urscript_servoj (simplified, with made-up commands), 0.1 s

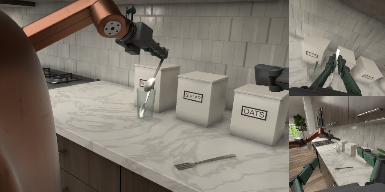R joints 27 31 31 142 92 -80 164, 504 -206 313, 52 85 -7, 84 -50 21, 138. L joints 66 58 -30 93 -142 65 48, 822 262 261, 92 0 -39, 5 -99 11, 9. Torso joints 365. Camera 91 -266 352, 75 61 -26, 64 -77 4
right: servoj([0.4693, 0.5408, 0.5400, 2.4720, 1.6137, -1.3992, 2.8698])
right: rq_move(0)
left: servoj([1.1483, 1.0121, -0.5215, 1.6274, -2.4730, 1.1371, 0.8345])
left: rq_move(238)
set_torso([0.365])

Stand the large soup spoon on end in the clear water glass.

right: servoj([0.4693, 0.5410, 0.5395, 2.4723, 1.6124, -1.3992, 2.8704])
left: servoj([1.0507, 1.0772, -0.4743, 1.6308, -2.5103, 0.8774, 0.7877])
left: rq_move(255)
